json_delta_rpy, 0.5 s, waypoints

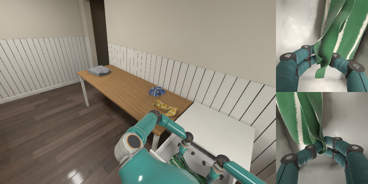R 447 -115 742, -8 0 -100, 99 -10 -8, 0, tips 0 -7 144, 12 10 146, -12 8 145. L 460 108 743, -8 -1 -100, -99 -8 8, 2, tips 0 9 144, 12 -10 146, -12 -10 146. Base. Camera -179 18 1666, 63 58 -52, 70 -72 5

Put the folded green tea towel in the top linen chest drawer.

{"right": {"position": {"x": 56.1, "y": -1.0, "z": -42.2}, "rotation": {"roll": -0.5, "pitch": 2.9, "yaw": -2.9}, "thumb": {"thumb_x": 0.0, "thumb_y": 10.9, "thumb_z": -5.2}, "index": {"index_x": 0.0, "index_y": -10.7, "index_z": -4.1}, "middle": {"middle_x": 0.0, "middle_y": -7.7, "middle_z": -3.3}}, "left": {"position": {"x": 51.6, "y": 0.7, "z": -42.4}, "rotation": {"roll": 0.4, "pitch": 3.0, "yaw": 3.1}, "grip": 0.00, "thumb": {"thumb_x": 0.0, "thumb_y": -11.3, "thumb_z": -5.3}, "index": {"index_x": 0.0, "index_y": 8.5, "index_z": -3.2}, "middle": {"middle_x": 0.0, "middle_y": 9.6, "middle_z": -3.9}}, "base": {"forward": 0.0, "left": 0.1, "turn_left": 0.0}}
